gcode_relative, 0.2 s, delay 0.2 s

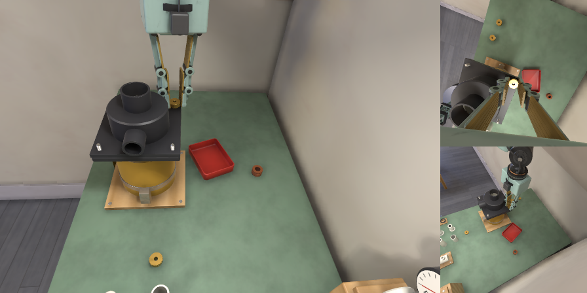R 779 -556 229, -2 2 -100, 23 -97 -3, 26. Camera 250 -584 581, 70 -14 -70, -10 -99 9

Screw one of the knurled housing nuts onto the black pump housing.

G91 G1 X0.0 Y0.0 Z0.0 A-0.7 B0.5 C-17.4 S0.0
